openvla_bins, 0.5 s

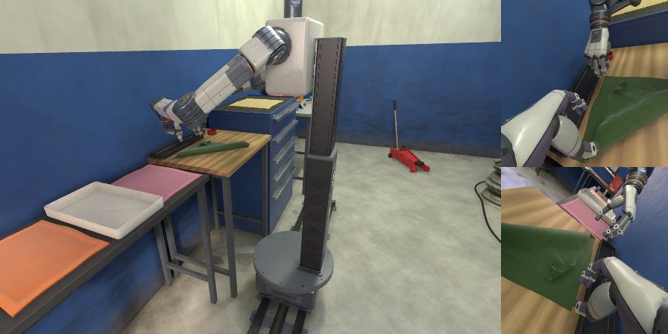R -289 -202 1541, 3 91 41, -42 38 -82, 30, tips 15 24 124, 24 69 125, 6 69 126, -10 40 66, -21 39 59. L -358 -152 1333, 29 83 48, 31 39 -87, 61, tips 15 -9 124, 24 -84 125, 7 -85 126, -9 -40 66, -21 -39 59. Base. Camera 1343, -3 -91 -41

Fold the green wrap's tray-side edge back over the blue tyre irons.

126 158 139 128 128 128 80 128 128 128 128 128 128 128 128 128 128 128 128 128 128 128 128 128 128 128 128 128 160 128 128 128 128 128 128 128 128 128 128 128 128 128 128 128 128 128 128
